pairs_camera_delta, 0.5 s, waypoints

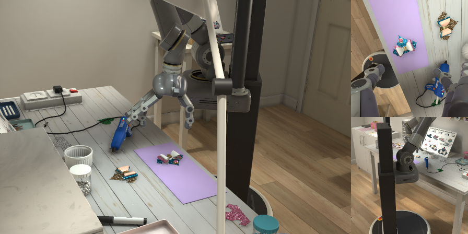R -33 17 1498, -12 92 38, -98 -5 -19, 127, tips 0 -77 176, 30 124 157, 0 73 178, -30 122 159. Base. Camera 1478, 4 -92 -39

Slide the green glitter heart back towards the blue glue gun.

position x=-87 y=-77 z=+75 rotation rx=-1.6 ry=+39.7 rz=+15.5 grip=-33 thumb thumb_x=+0 thumb_y=+13 thumb_z=-1 index index_x=+0 index_y=+0 index_z=+1 middle middle_x=+0 middle_y=-23 middle_z=+0 ring ring_x=+0 ring_y=+3 ring_z=-2 | base forward=+0 left=+0 turn_left=+0.0
